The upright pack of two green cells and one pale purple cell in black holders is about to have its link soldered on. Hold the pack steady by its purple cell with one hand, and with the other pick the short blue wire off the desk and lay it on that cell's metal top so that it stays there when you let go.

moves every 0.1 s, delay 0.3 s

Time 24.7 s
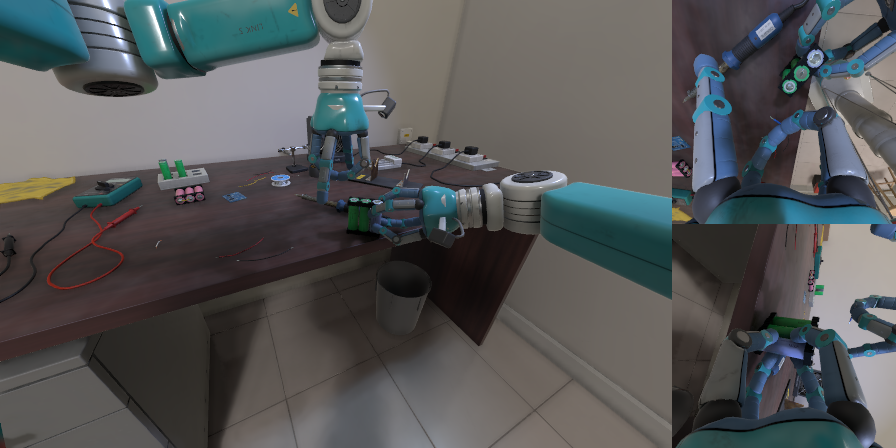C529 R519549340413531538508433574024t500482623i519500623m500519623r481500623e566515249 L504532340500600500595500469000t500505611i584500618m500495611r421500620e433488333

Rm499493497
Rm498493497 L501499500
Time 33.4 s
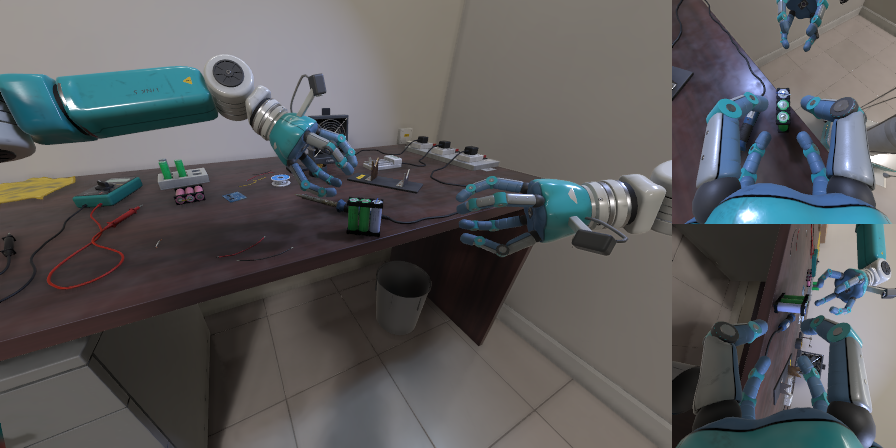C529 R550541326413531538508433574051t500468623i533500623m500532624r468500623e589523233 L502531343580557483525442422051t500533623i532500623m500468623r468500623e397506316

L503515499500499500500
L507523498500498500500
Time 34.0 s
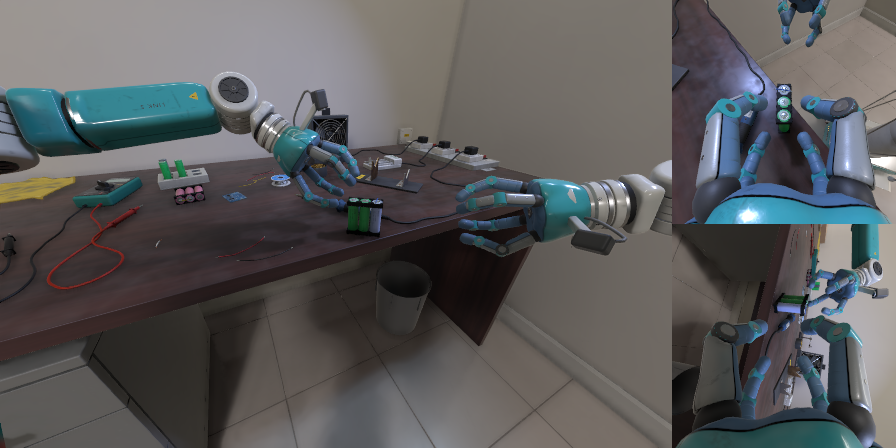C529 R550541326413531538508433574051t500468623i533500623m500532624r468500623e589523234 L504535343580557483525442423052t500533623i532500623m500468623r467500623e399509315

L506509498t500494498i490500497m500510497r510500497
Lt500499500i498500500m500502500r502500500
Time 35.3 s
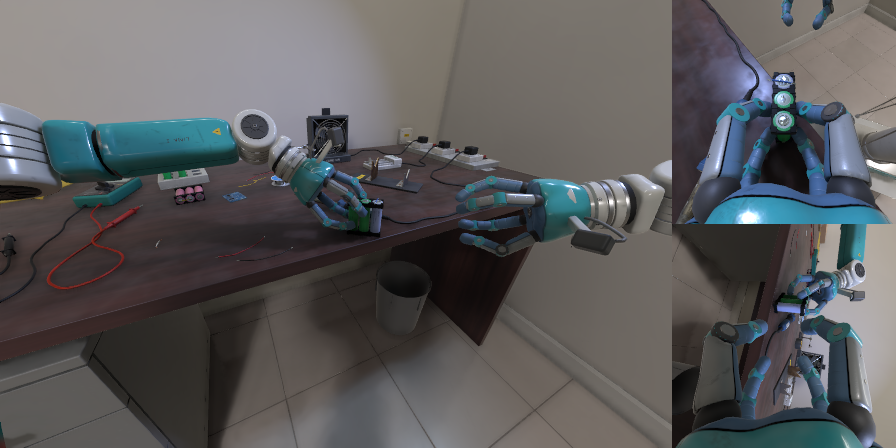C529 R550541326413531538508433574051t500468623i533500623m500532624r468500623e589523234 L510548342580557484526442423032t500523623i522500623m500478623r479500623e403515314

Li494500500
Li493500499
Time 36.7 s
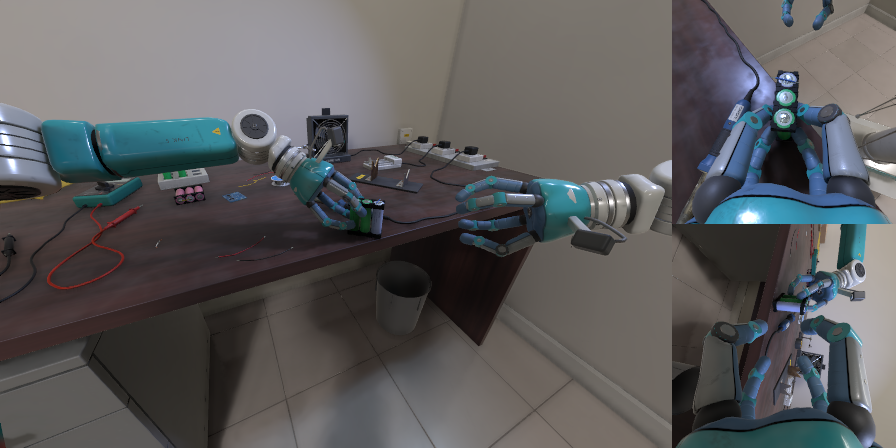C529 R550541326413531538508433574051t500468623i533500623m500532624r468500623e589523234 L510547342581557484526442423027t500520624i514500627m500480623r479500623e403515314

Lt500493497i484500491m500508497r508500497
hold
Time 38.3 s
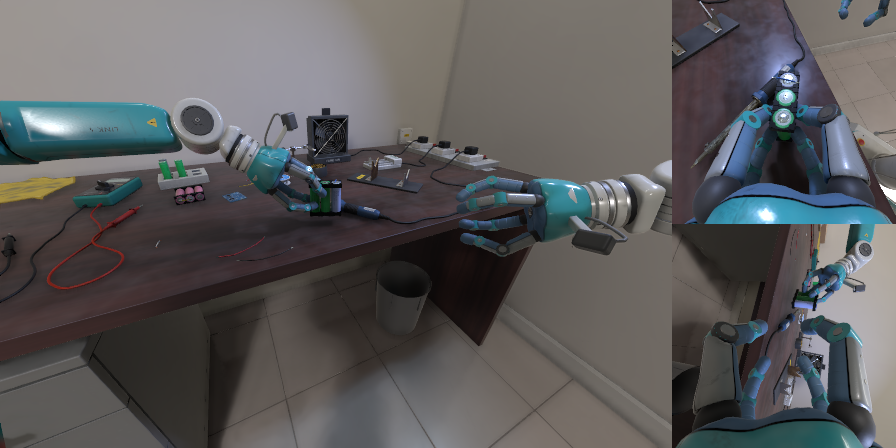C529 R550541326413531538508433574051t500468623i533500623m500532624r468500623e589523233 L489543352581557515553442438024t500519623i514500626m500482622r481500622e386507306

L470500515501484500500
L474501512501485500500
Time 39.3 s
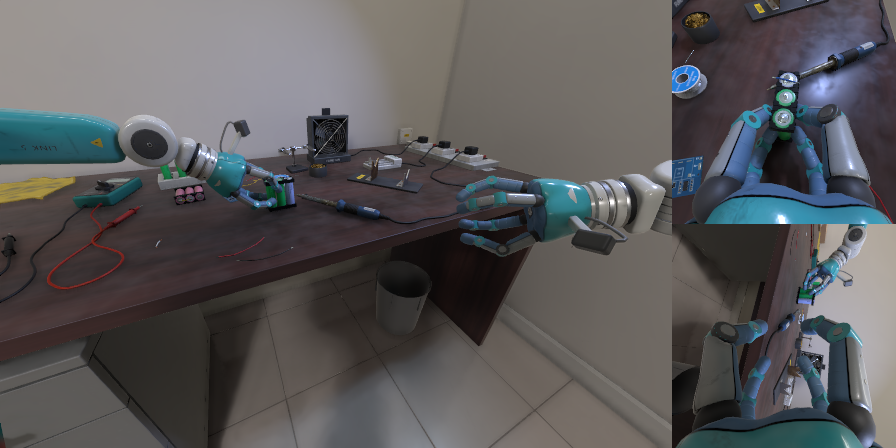C529 R550541326413531538508433574051t500468623i533500623m500532624r468500623e589523234 L466547365568557546573442465024t500519623i514500626m500482623r481500622e374504295

Lt500495498i489500495m500506498r506500498
Lt500499500i499500500m500501500r500500501
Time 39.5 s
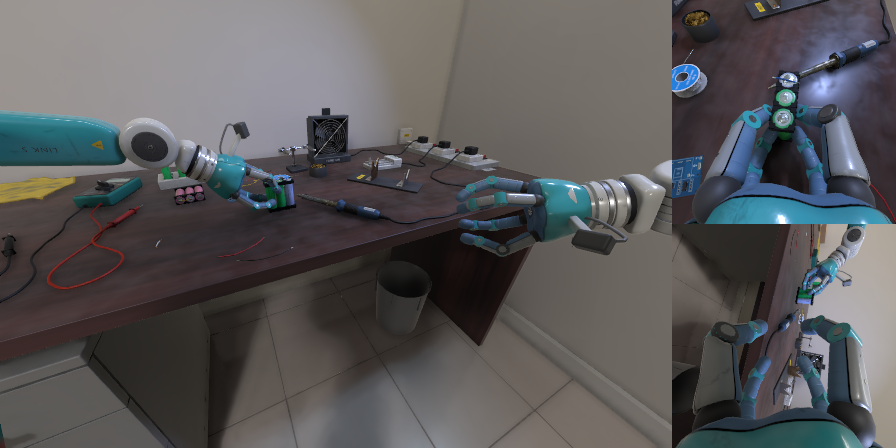C529 R550541326413531538508433574051t500468623i533500623m500532624r468500623e589523234 L466548365568557546573442464024t500519623i514500626m500482623r481500622e374504295

Lt500502500i502500500m500499500r498500500
Lt500503500i503500500m500497500r497500500
Lt500504499i504500499m500496499r496500499
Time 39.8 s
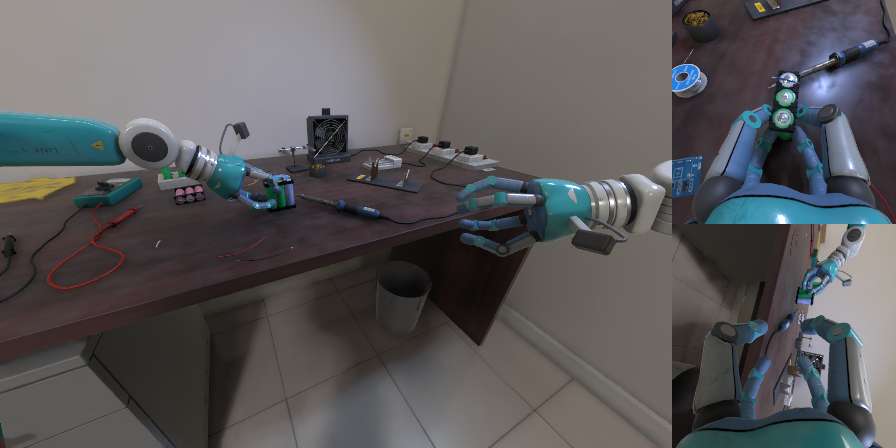C529 R550541326413531538508433574051t500468623i533500623m500532624r468500623e589523234 L466548365568557546573442464024t500519623i514500626m500482623r481500622e374504295

Lt500508500i511500499m500491500r491500500
Lt500509500i515500498m500491500r491500500
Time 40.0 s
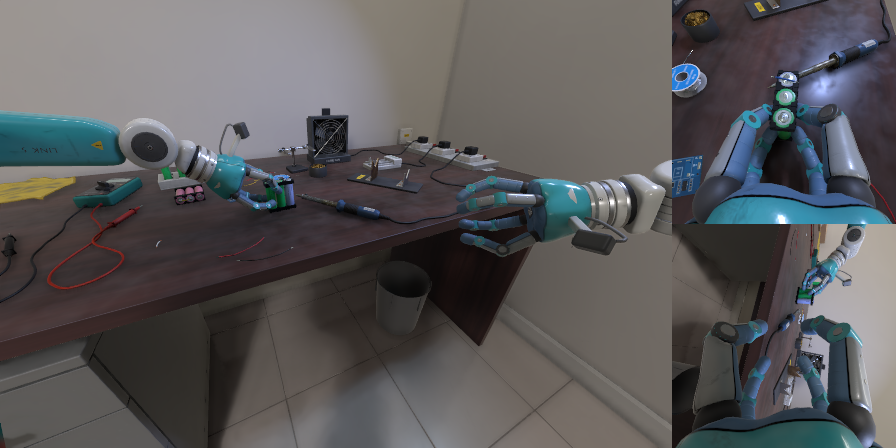C529 R550541326413531538508433574051t500468623i533500623m500532624r468500623e589523234 L466548365568557546573442464026t500520624i514500626m500481623r480500623e374504295

L500498500t500504500i511500498m500494500r495500500
Lr499500501
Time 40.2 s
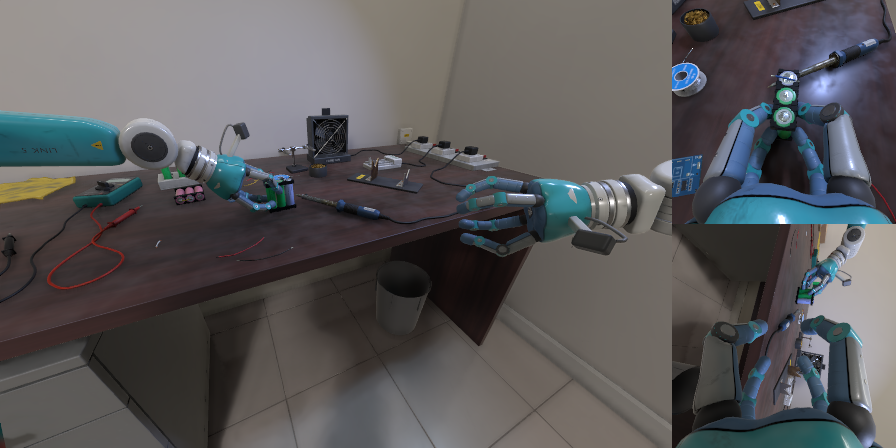C529 R550541326413531538508433574051t500468623i533500623m500532624r468500623e589523234 L465548365568557546573442465030t500523623i516500626m500479623r478500623e374504295

hold
L498496499t500508500i509500500m500491501r492500501
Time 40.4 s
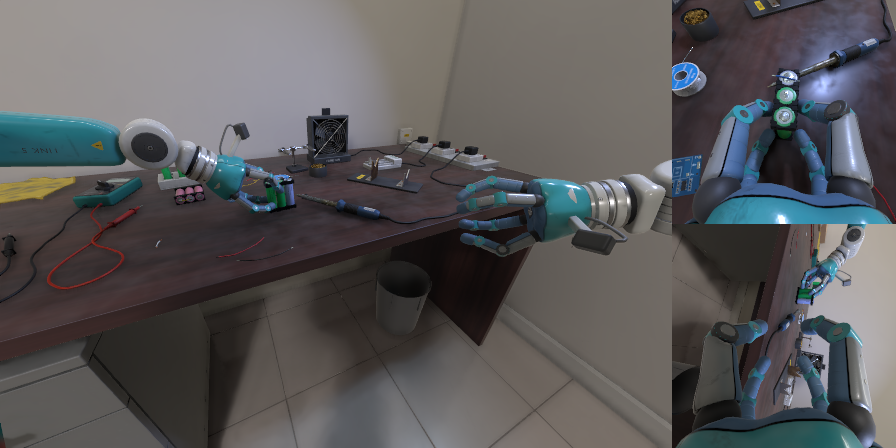C529 R550541326413531538508433574051t500468623i533500623m500532624r468500623e589523234 L465548365568557546573442465038t500527623i521500625m500475623r474500623e374504295

L496491497i508500500r492500500
L491483493
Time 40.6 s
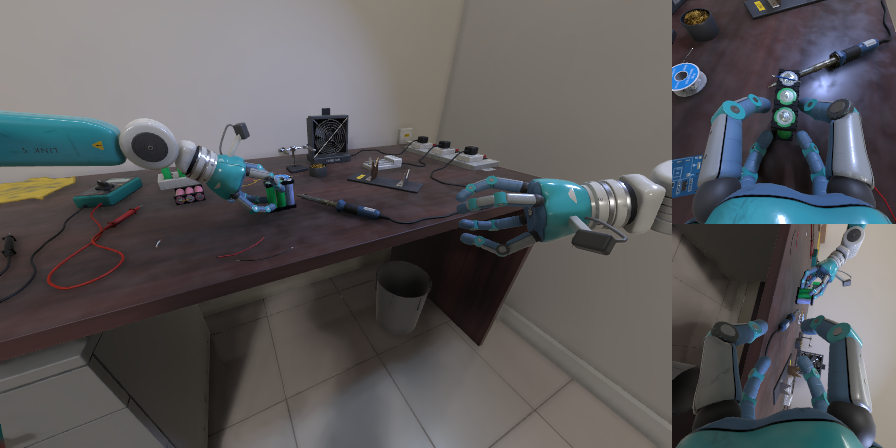C529 R550541326413531538508433574051t500468623i533500623m500532624r468500623e589523234 L466548365568557546573442465045t500529623i529500623m500472623r471500623e374504295

L486474490m500497500
L483466488
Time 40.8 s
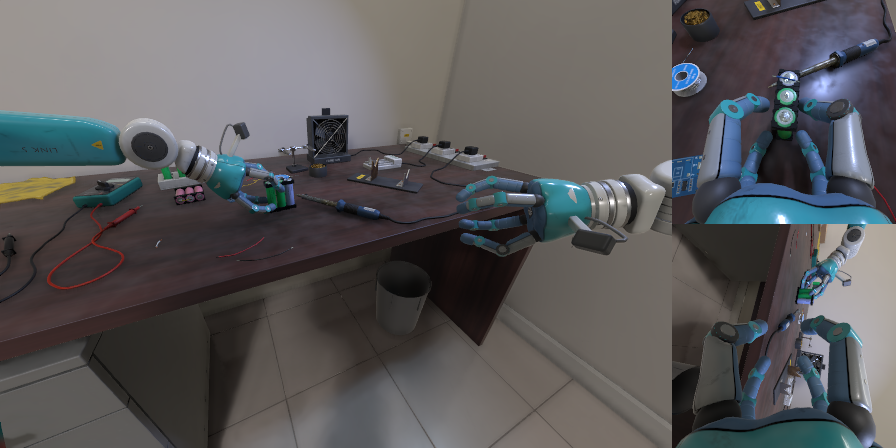C529 R550541326413531538508433574051t500468623i533500623m500532624r468500623e589523234 L465548365568557546573442464048t500531623i531500623m500470623r470500624e374503295

L483460488
L486463490
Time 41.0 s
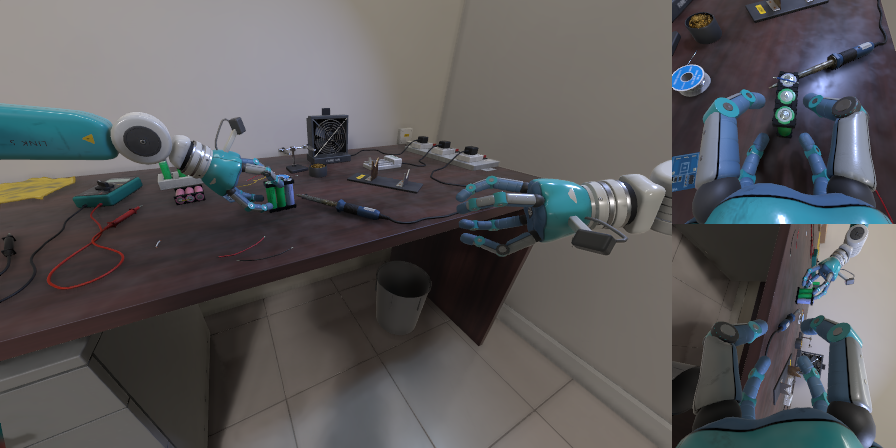C529 R550541326413531538508433574051t500468623i533500623m500532624r468500623e589523233 L464546364568557546573442465058t500536623i535500623m500465623r465500624e372500294

L491472492
L495483496
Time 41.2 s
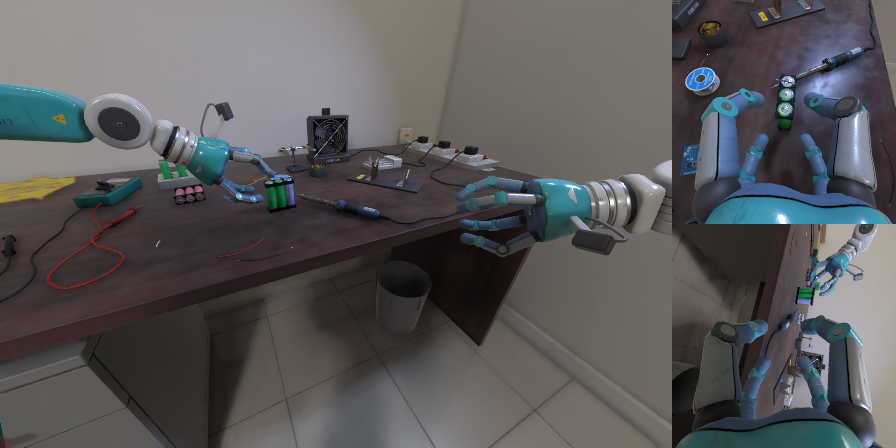C529 R550541326413531538508433574051t500468623i533500623m500532624r468500623e589523234 L461540362568557546573442465061t500537623i537500623m500463624r463500623e368493292

L498492498
hold
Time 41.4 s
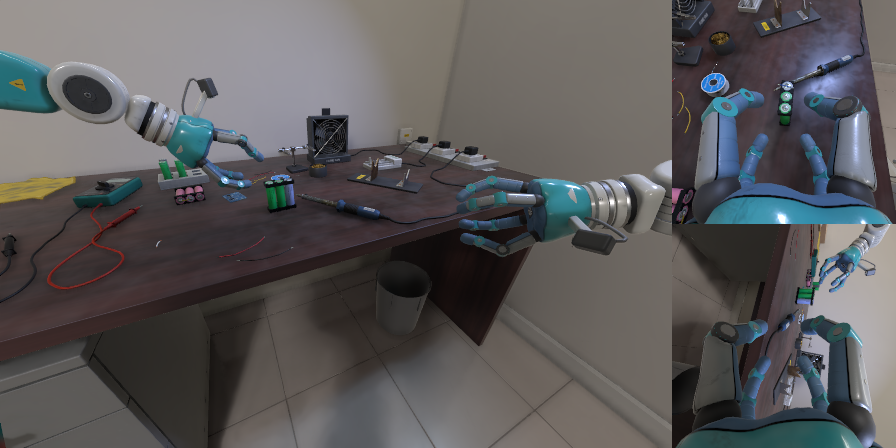C529 R550541326413531538508433574051t500468623i533500623m500532624r468500623e589523234 L457530359568557546573442465061t500537623i537500623m500463623r463500623e365483290

hold
hold
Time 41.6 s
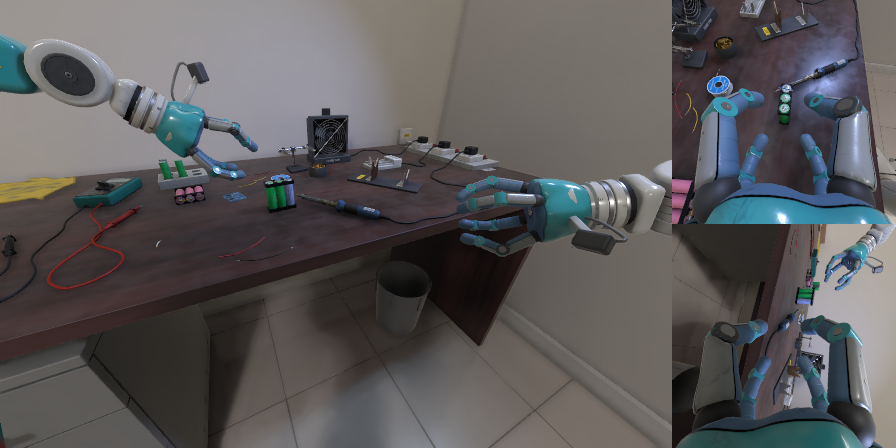C529 R550541326413531538508433574051t500468623i533500623m500532624r468500623e589523234 L455526358568557546573442465061t500537623i537500623m500463623r463500623e364480289

L500499500
hold
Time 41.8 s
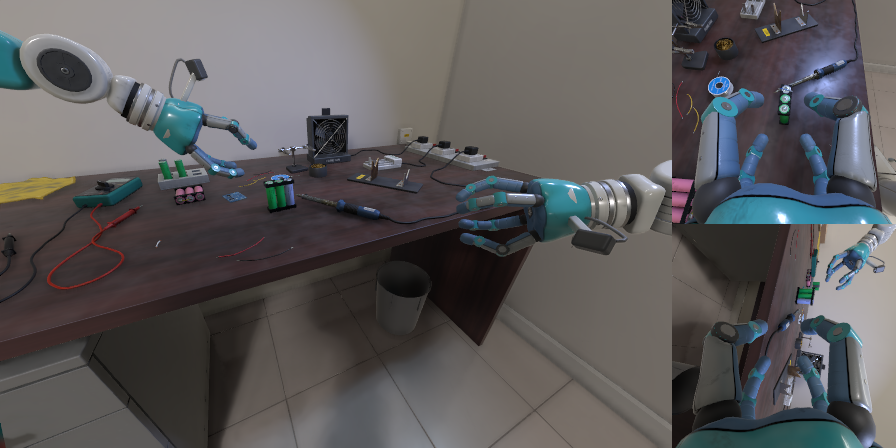C529 R550541326413531538508433574051t500468623i533500623m500532624r468500623e589523234 L455525358568557546573442465061t500537623i537500623m500463623r463500623e364479289

hold
hold
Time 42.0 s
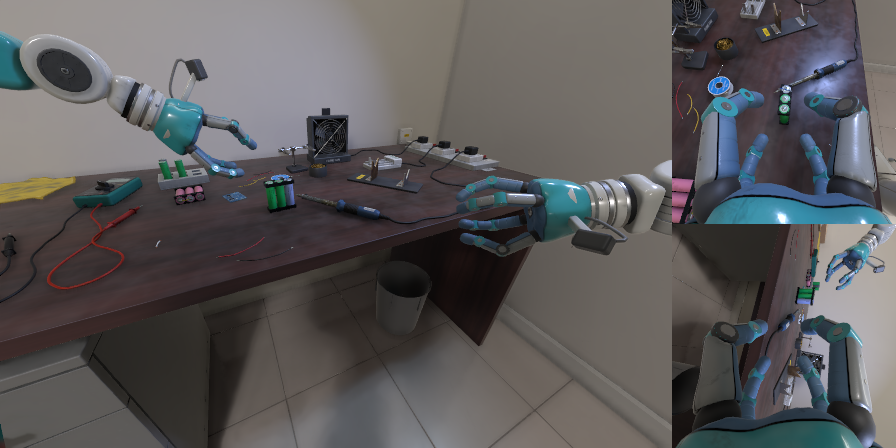C529 R550541326413531538508433574051t500468623i533500623m500532624r468500623e589523234 L455525358568557546573442465061t500537623i537500623m500463623r463500623e364479289

hold
hold
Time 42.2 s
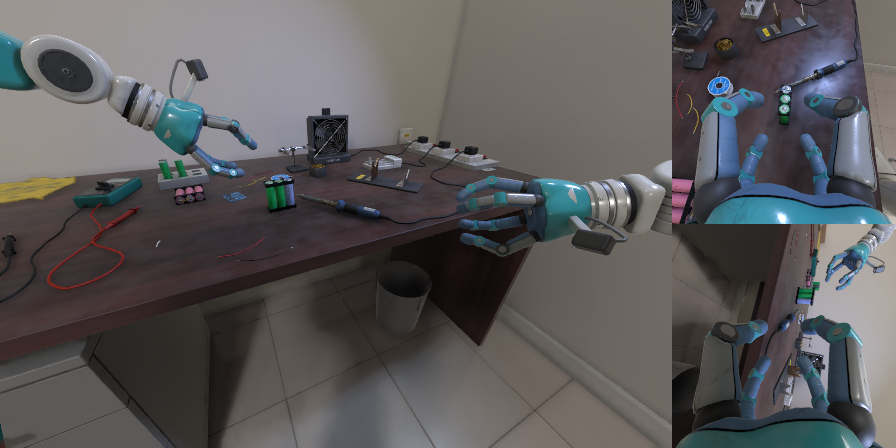C529 R550541326413531538508433574051t500468623i533500623m500532624r468500623e589523234 L456526358568557546573442465061t500537623i537500623m500463623r463500623e364479289

hold
hold
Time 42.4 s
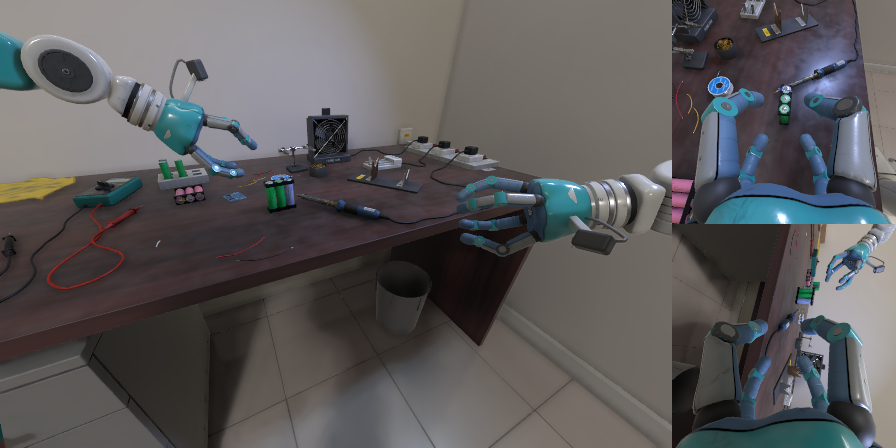C529 R550541326413531538508433574051t500468623i533500623m500532624r468500623e589523234 L456526358568557546573442465061t500537623i537500623m500463623r463500623e364479289

done
